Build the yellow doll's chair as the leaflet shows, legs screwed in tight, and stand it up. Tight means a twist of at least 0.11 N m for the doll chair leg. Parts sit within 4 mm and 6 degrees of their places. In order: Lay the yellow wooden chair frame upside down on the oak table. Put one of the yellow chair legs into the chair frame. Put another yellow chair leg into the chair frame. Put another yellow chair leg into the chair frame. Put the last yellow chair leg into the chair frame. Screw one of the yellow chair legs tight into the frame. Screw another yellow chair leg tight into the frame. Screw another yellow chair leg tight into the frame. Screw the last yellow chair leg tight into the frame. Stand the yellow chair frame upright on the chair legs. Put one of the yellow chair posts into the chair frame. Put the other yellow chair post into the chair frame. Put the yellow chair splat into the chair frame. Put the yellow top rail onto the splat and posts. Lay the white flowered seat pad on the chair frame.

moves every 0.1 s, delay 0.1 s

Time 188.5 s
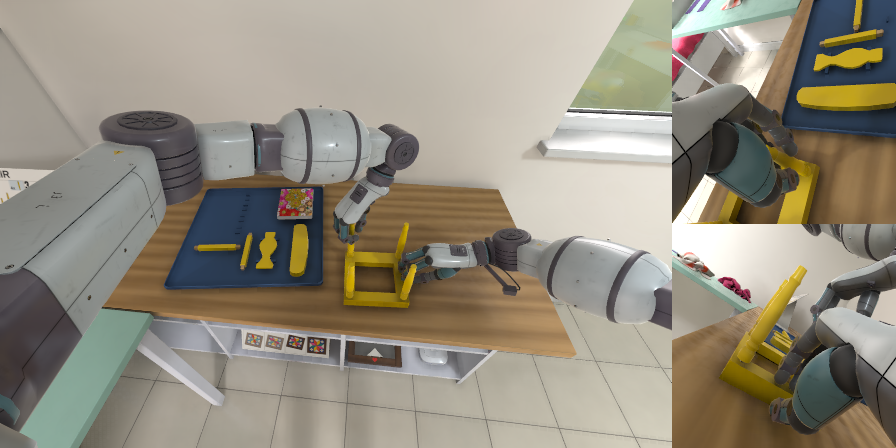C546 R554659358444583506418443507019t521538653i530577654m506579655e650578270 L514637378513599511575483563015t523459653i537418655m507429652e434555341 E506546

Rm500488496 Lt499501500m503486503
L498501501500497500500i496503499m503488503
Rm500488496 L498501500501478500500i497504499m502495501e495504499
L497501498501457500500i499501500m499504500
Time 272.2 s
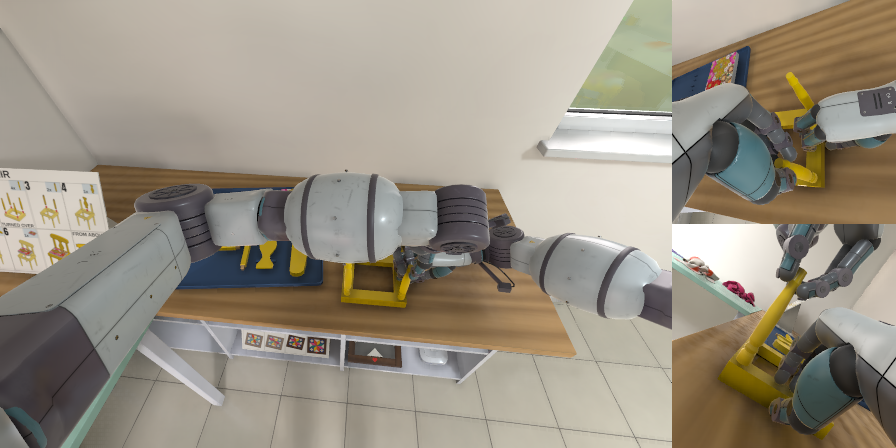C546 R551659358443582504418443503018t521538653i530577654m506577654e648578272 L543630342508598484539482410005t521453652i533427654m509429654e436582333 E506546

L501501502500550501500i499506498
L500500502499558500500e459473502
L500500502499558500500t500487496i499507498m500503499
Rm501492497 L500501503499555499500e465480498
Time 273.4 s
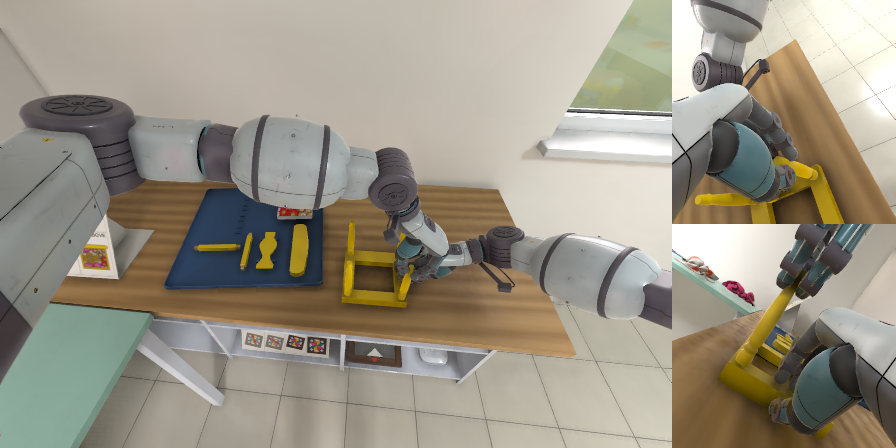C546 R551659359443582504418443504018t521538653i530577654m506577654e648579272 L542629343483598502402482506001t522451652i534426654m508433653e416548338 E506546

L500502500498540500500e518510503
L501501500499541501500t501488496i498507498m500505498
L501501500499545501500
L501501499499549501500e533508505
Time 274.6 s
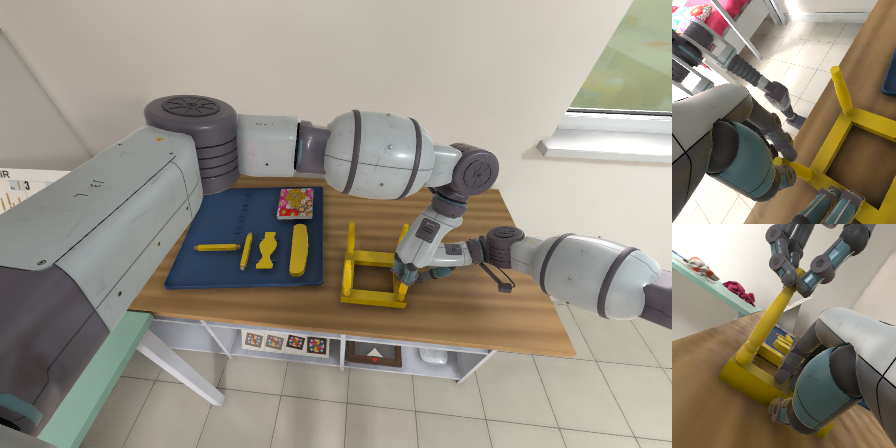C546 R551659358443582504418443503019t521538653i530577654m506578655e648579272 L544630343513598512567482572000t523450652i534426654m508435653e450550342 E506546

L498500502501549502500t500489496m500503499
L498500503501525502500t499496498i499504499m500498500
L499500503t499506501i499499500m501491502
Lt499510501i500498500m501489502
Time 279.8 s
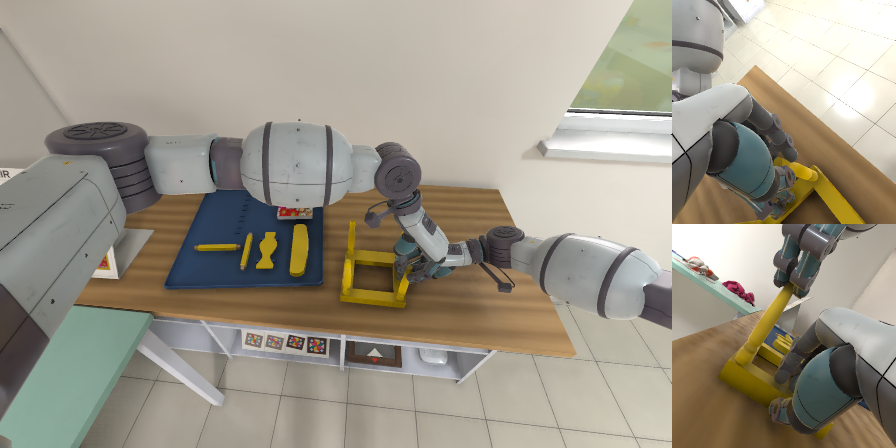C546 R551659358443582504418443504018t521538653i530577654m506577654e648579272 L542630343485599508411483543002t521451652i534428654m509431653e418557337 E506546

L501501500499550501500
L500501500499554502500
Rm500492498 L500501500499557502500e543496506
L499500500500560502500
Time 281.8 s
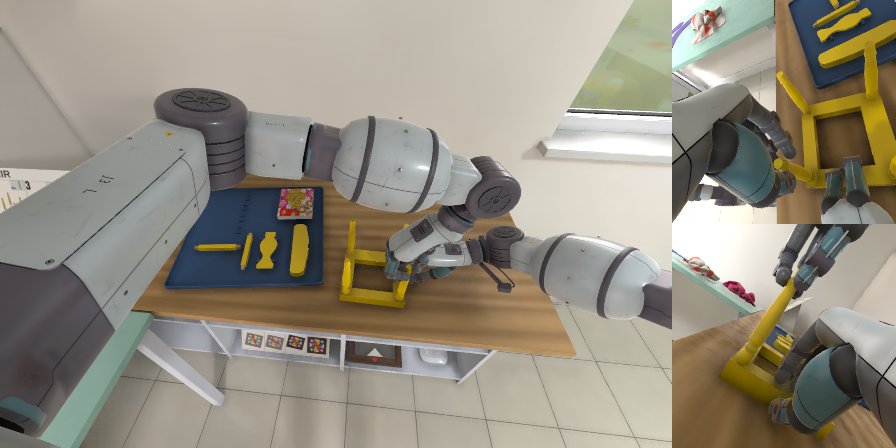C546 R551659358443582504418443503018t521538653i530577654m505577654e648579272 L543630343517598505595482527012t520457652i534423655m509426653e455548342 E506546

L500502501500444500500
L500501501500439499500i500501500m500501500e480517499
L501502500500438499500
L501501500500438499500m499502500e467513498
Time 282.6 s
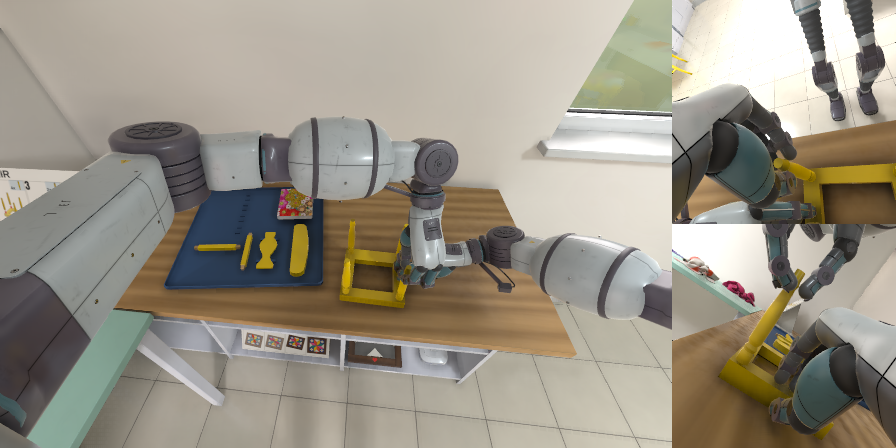C546 R551659358443582504418443504018t521538653i530577654m506578655e648579272 L542630343492598517463481591012t521458652i534424655m509426653e436559340 E506546

L500501500499447498500m500499501
L500500501500451498500e466495494
L499501500500454498500
L500500500501456498500
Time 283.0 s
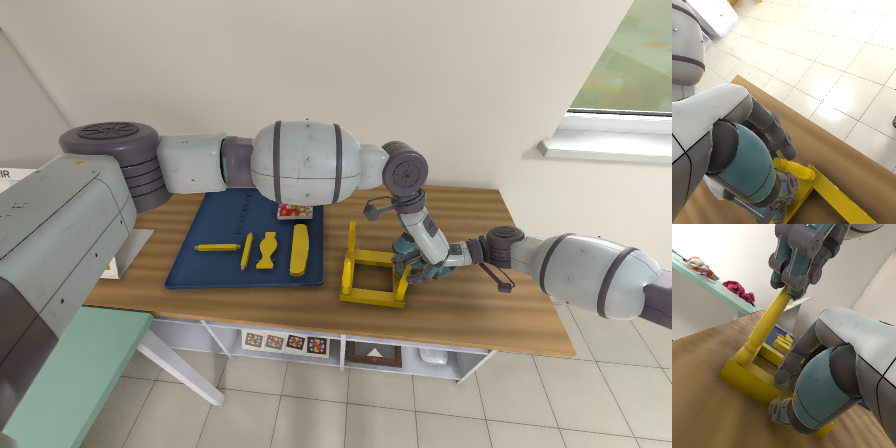C546 R551659358443582504418443504018t521538653i530577654m506577655e648579272 L541630343482598508411481542015t521459653i534424655m509424654e421558338 E506546

L501501500500457498500e479514492
L501500501500457498500e483541486
L501501502501456498500e489554484
L500500504502455499500
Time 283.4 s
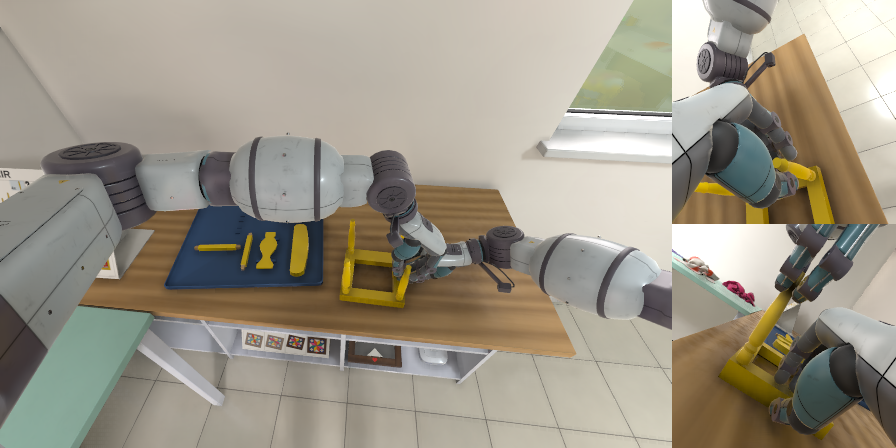C546 R551659358443582504418443504018t521538653i530577654m506578655e648579272 L541630342482598496403482483015t521459653i534424655m509424654e413564335 E506546

L501500503501454499500t500498500m500501500
L503498501501452499500t500495500m500504500
L502500498501449500500t500495500m500504500
L502500498502447500500t500495500m500505500
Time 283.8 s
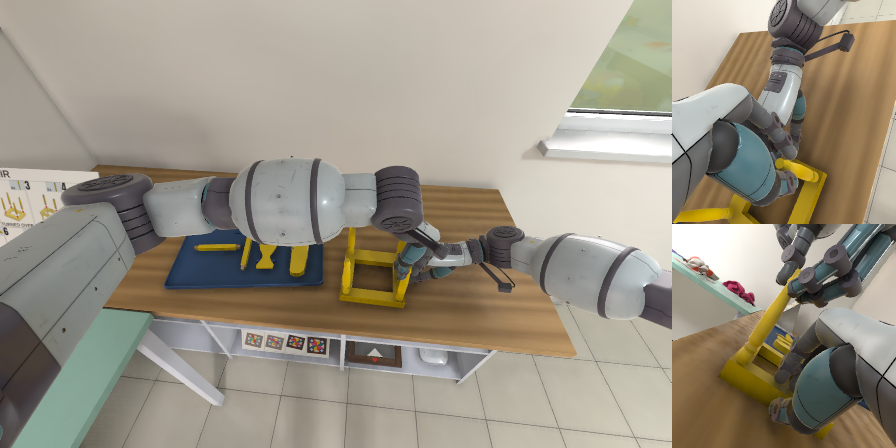C546 R551659358443582504418443504018t521538653i530577654m506577655e648578272 L541630342489598486435482426011t522457653i534424655m509427654e414576331 E506546

L502500500502444500500t500495500m500505500e536521500
L501501500501444500500t500500499m500499500
Rm500492497 L501501500501446501500t501494498i499503499m500502499e543524497
L502501500501453502500t502488495i499506498m500504497e540515499
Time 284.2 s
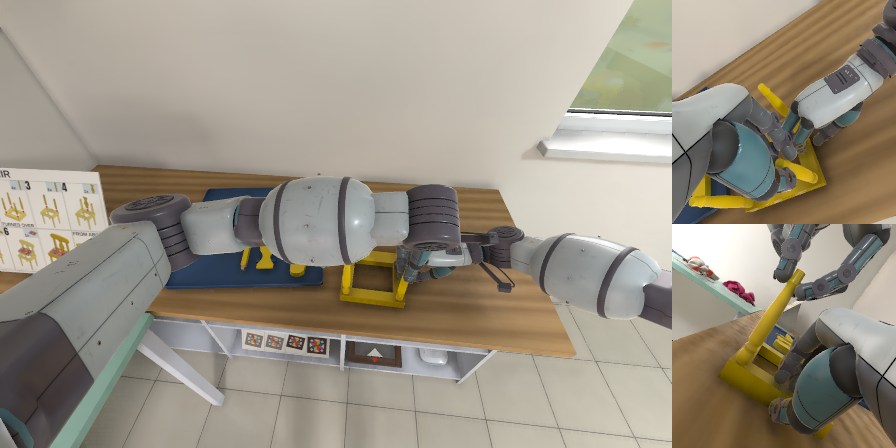C546 R551659358443582504418443504018t521538653i530577654m506577654e648579272 L542630342503598482507482402008t521455653i534424655m509429655e426586331 E506546

L502500501501472502500t502484495i499508498m499507497e525500503
L502500502501495501500i499507498e506487506
Rm501492498 L500500502500524501500m500503499
L500501502499547501500e466471507
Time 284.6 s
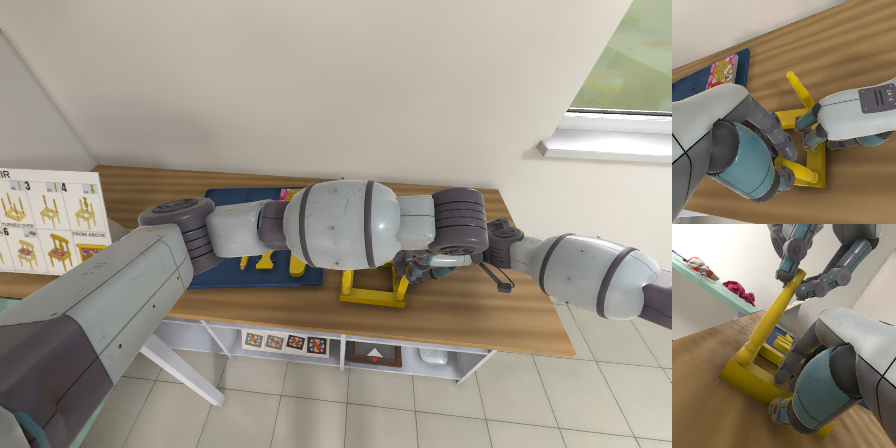C546 R551659358443582504418443504018t521538653i530577654m505577654e648579272 L542630342506599484534483407001t520452652i534426654m508433652e436588331 E506546

L500501502499558500500t503486495i498508497
L500501502499559499500e457474502
L500501503499556499500
Rm501494498 L499501504499552499500
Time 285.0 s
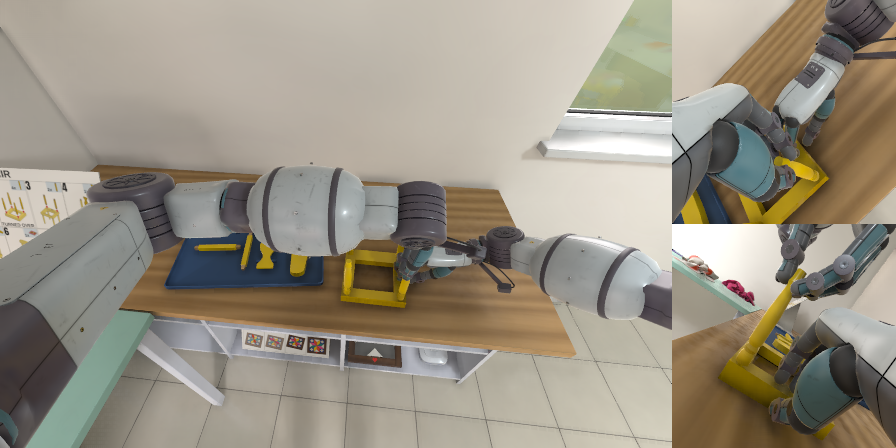C546 R551659358444582504418443504018t521538653i530577654m506576654e648578272 L542630342491598485456483412001t521451652i534425654m509433653e422576333 E506546

L499501503498549499500e477483498
Rm501494498 L499502502498546499500
L500502501498545499500
Rm501494499 L499502500498544499500
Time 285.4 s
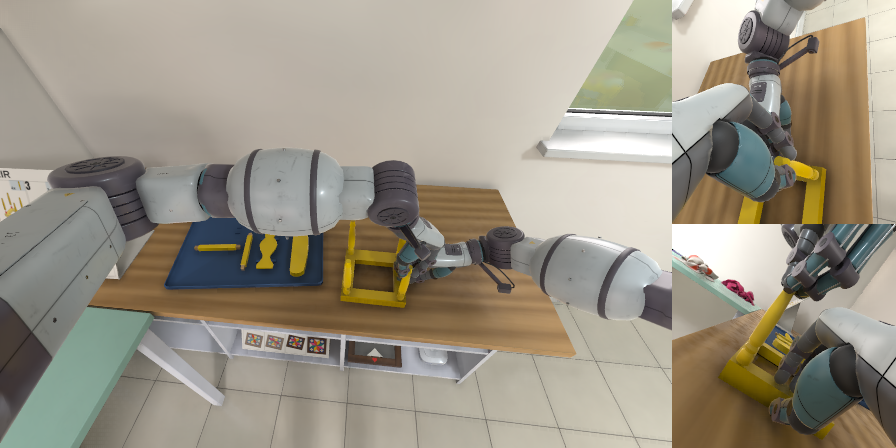C546 R551659358444582505418443504018t521538653i530577654m506577654e648579272 L541630343483598494410482461001t522450652i534425654m509433653e413569333 E506546

L499502499498543500500
L499502499498543500500t501488496i499511497e510494505
L499502499498544500500
L500501499498544501500
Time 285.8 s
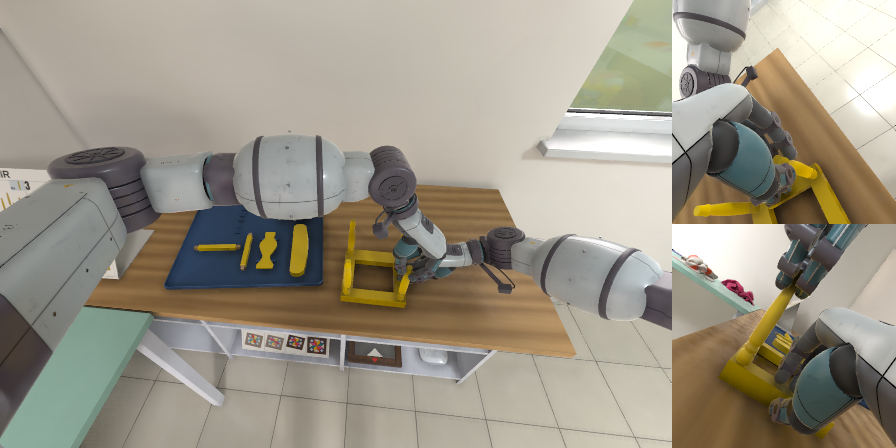C546 R551659358443582505418443504018t521538653i530577654m506577654e648578272 L541630343483598505404483522000t523449652i534424654m509434652e414566335 E506546

L501501498498535501500
L501501497498518501500t499489496i497509497m500502499
hold
hold
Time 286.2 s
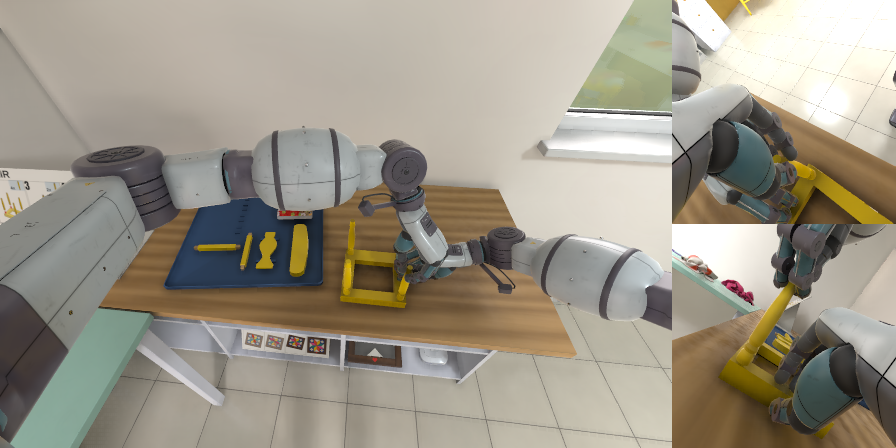C546 R551659358443582505418443504018t521538653i530577654m506577654e648578271 L541630343486598510420483557000t525448652i534426654m508436651e421566336 E506546

hold
Rm501494499 Lt498496498i499505499m501497501
Lt497507500i499499499m501489502
Lt497515502i500495500m501485503
Lt497516502i500495500m501483503
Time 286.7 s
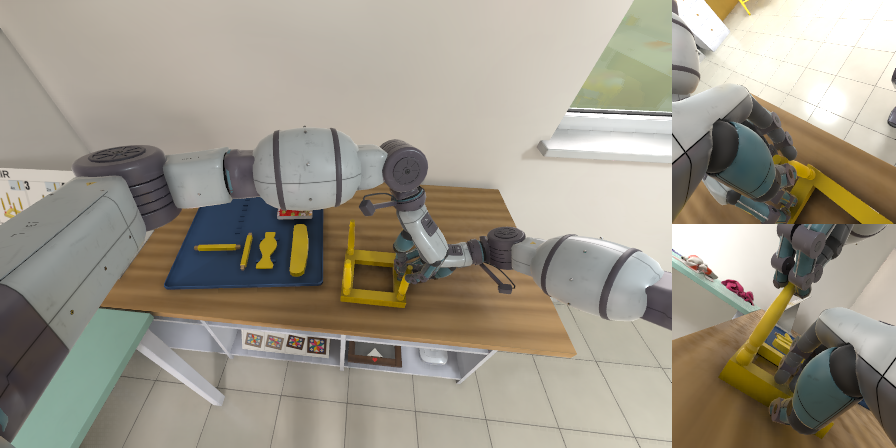C546 R551659358443582505418443504018t521538653i530577654m506578655e648578271 L541630344485598510420482557001t523451651i534424654m508435651e421566336 E506546

Lt499511501i500496500m501482504
Lt500504500i499497500m502484504
Li500499500m501490502
L501501502500497499500m500501500
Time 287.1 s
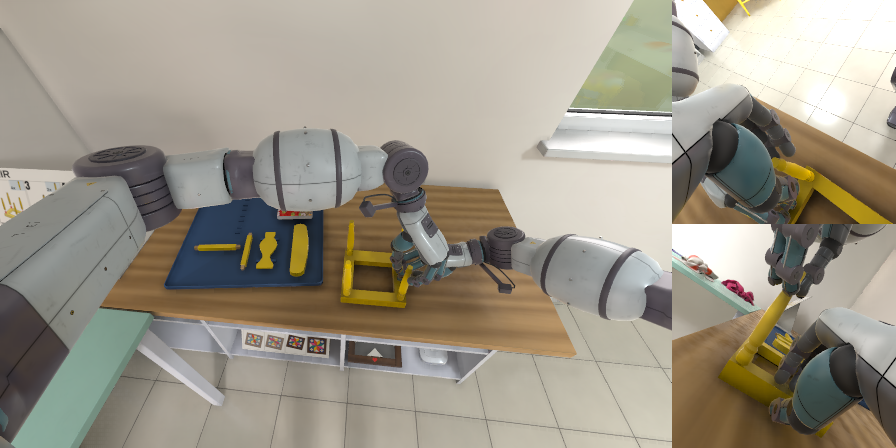C546 R551659358443582505418443504019t521538653i530577654m506578655e648579272 L541630343486598510420482557027t521464653i534419654m509415655e422566336 E506546

Rm500493498 L503507502500482500500i500501500m499505499e491499498
L504514502500465500500m500506499e486501496
Rm500492498 L503516501501457500500e482505494
L502515501501458499500m500501500e483523489
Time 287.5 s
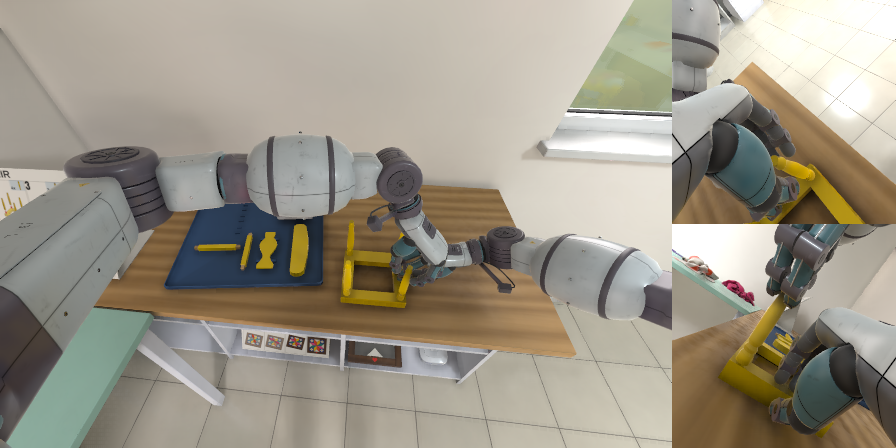C546 R551659358443582504418443504018t521538653i530577654m506578655e648579272 L542634343483598505406482528025t521464653i534419654m509419654e419566336 E506546

L501510501501472498500t500496500i500504500m500504500e489526489
Lm500505500
L501500501500498499500t500496500i500504500m500505500
Lt500496500i500504500m500505500
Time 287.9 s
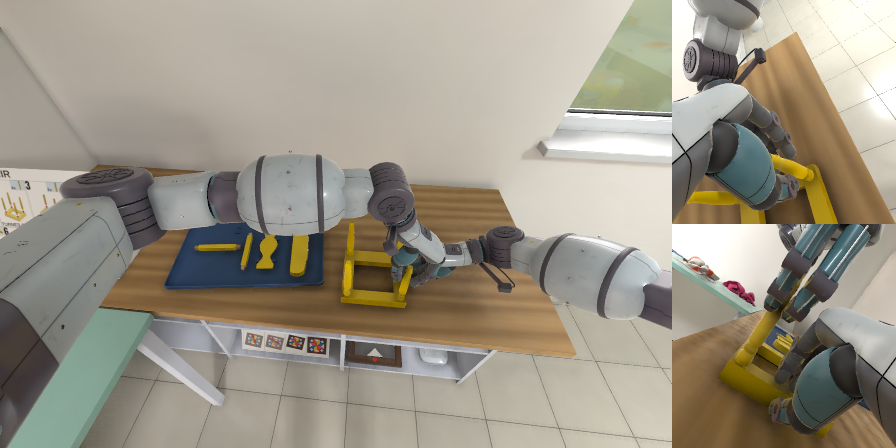C546 R551659358443582504418443504018t521538653i530577654m506577655e648579272 L543637343483599499402483496018t522461653i534423654m509423654e415573332 E506546

L500501501500500500500t500496500i500504500m500505500
Rm500493497 L500501501t500496500i500505500m500505500
Lt500496500i500499500m500505500
Lt500497499i499502499m500502499
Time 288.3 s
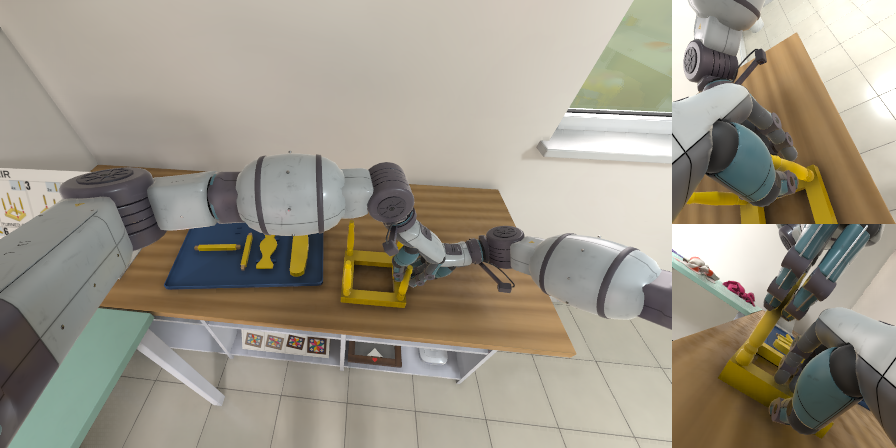C546 R551659358443582504418443503018t521538653i530577654m506577655e648579272 L543637343483599499402483496011t522458653i534426655m509428655e414573332 E506546

Lt501487496i499507498m499506497
Lt502478492i498512496m499511494
Lt502481493m499510495
L500501500500502500500t501483494i498510497
L500501500500516501500e505489505
L500501500500532501500
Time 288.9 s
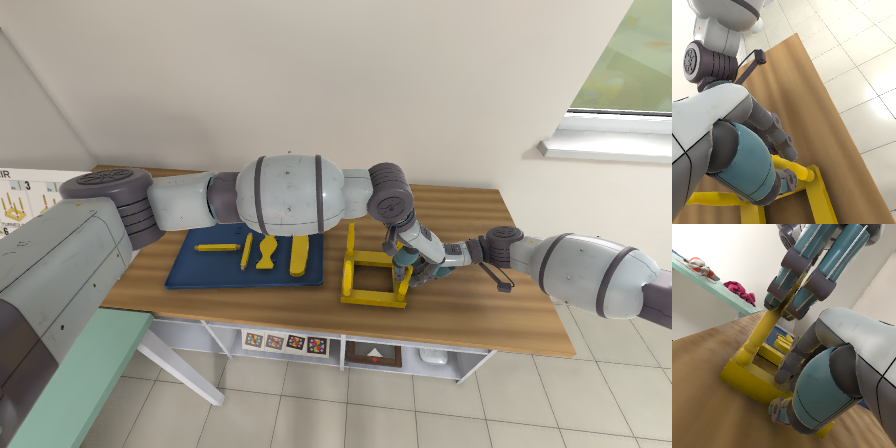C546 R551659358443582503418443503018t521538653i530577654m506578654e648579272 L543637343484599500401484497008t522456653i534427654m509429654e414574332 E506546

L500501500499542501500t501481493i498512496m499510495
L500501500499545501500t500478492i498514495m500509496
L500501500499547501500t498479492m500508496e529497508
L500501499499549502500t497477491i497516494m500509496
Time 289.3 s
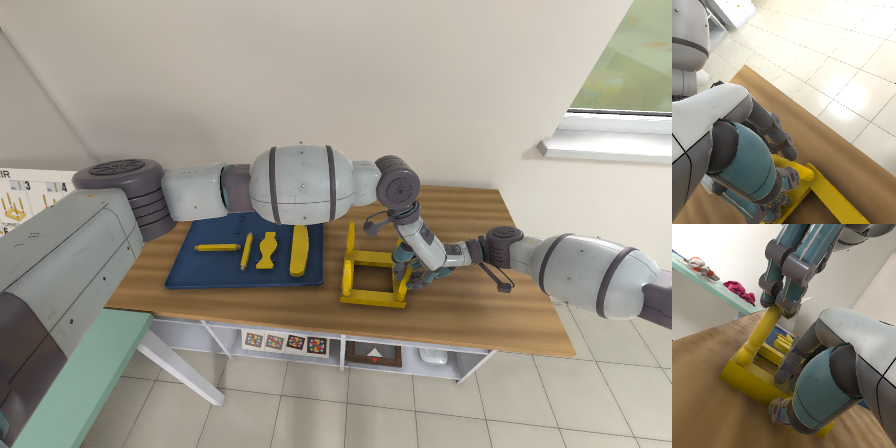C546 R551659358443582504418443503018t521538653i530577654m506578654e648579272 L542637343486599509414483548005t526454652i534426655m508432653e420571335 E506546

Rm501492499 L500501499499550502500m500508496
L500500499499551502500t494478491m500506497e537493507
L499500499499542501500
L499500499500522501500
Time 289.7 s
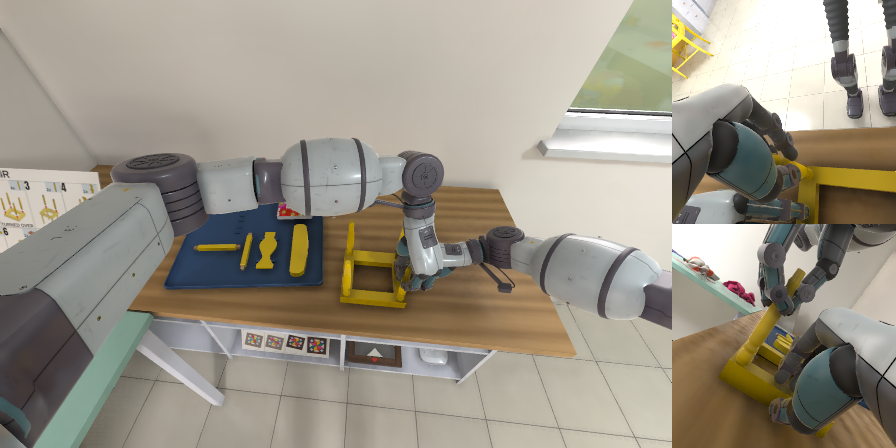C546 R551659358443582504418443504019t521538653i530577654m506578655e648578272 L543637343495599516466483593001t529452652i535426655m508436652e434569338 E506546

Lt490480492m500502499
hold
L500500500500501501500
Rm501491497 Lt488480492i496516494
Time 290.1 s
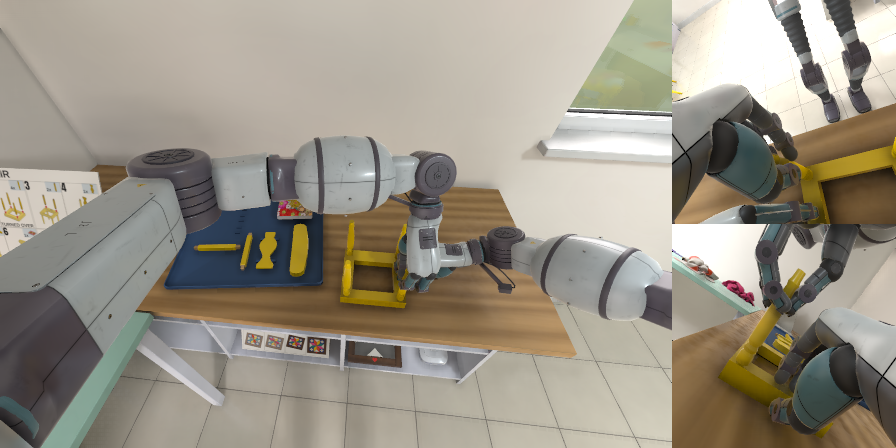C546 R551659358443582504418443504018t521538653i530577654m506578655e648578272 L543637343498599517485483597000t529452652i535426655m507437652e438568338 E506546

hold
Lt494489496i498509497m501501499
Lt500499500i500501500m501500500
Rm500492497 Lt500501500i501500500m500499500
Li500499500
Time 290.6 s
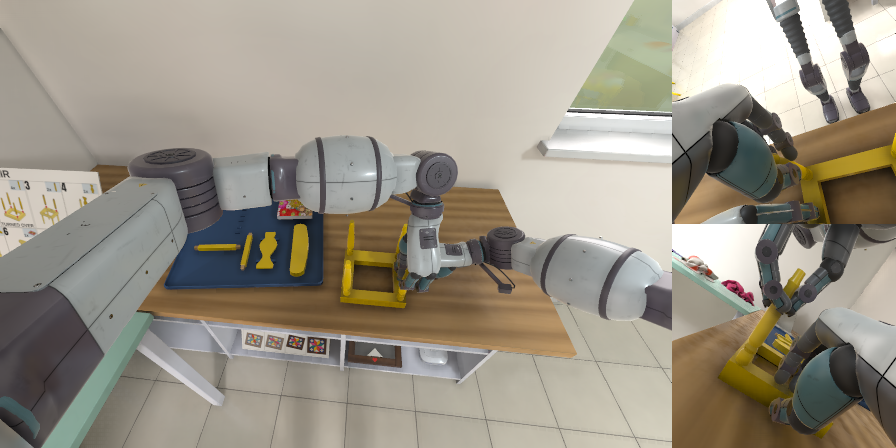C546 R551659358443582505418443504018t521538653i530577654m506577655e648579272 L543637343498599517486483598001t530452652i535425655m508436652e438568338 E506546

Lt499500500m500498500
Lt499500499i500499499m500497500
Lt498504499i500496499m500493500
Rm501491497 Lt494508500i499495500m500486502
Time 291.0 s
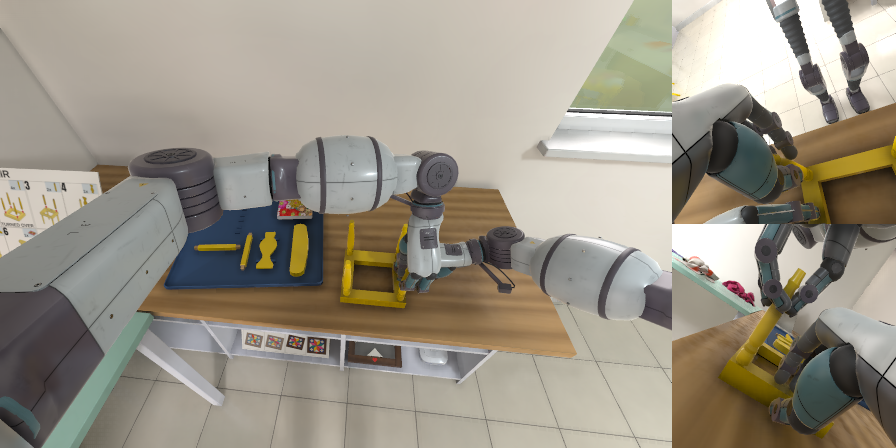C546 R551659358443582504418443504018t521538653i530577654m506578654e648579272 L543637343498599517486483598004t530454652i535424655m507436652e439568338 E506546

Lt491509501i499496500m501483503
Lt493506501i499500500m502485503
L500501501t497501501i499502500m502497501
Rm500491498 Lm501502500
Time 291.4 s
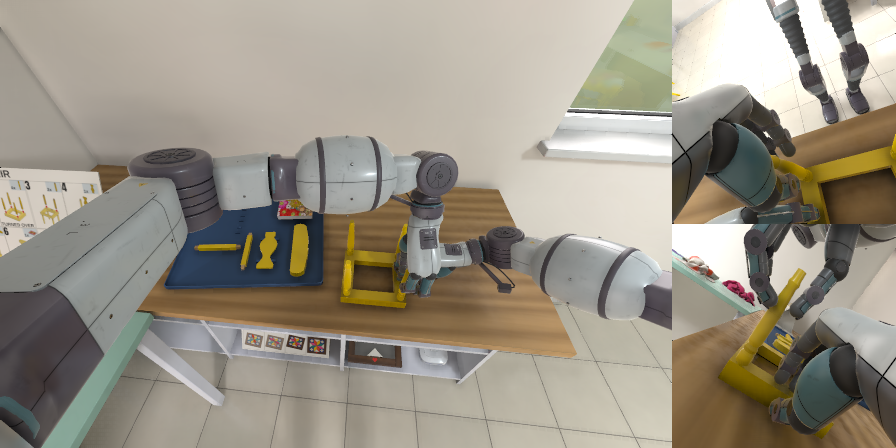C546 R551659358443582504418443504018t521538653i530577654m506577654e648579272 L543637343498599517486483598023t522463653i534419655m508419654e438568339 E506546

Lt499496500i500502500
Lt499495500i500505500m500505500
Lt500495500i500505500m500505500
Lt500496500i500505500m500505500
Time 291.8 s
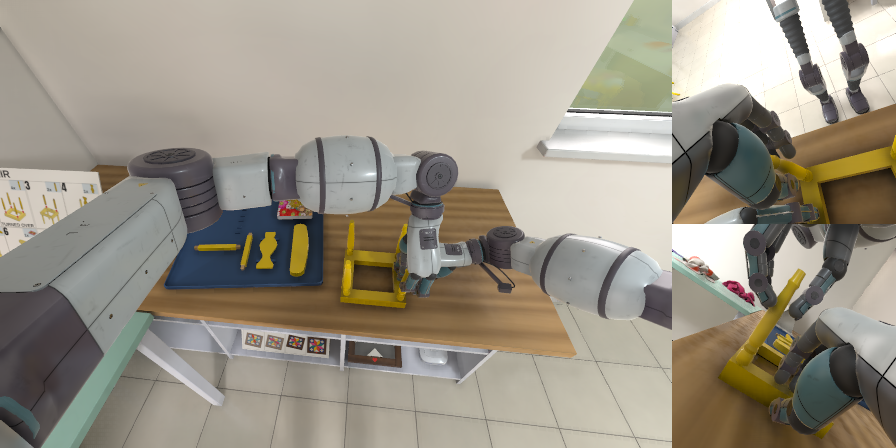C546 R551659358443582504418443504018t521538653i530577654m506577655e648579272 L543637343498599517486483598018t521460653i534423655m509421654e438568338 E506546

Lt500496500i500506500m500505500
Lt500500499i500501500m500501500
Lt501491497i499504498m499504498
Lt502481493i498508496m499508495
